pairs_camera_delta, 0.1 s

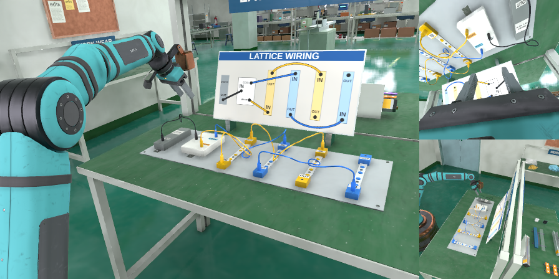R -91 -171 1122, 48 58 66, -68 -23 70, 55. Camera 503, -9 -92 -39

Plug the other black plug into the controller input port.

position x=+17 y=-31 z=-35 rotation rx=-6.5 ry=-2.2 rz=+6.6 grip=+4
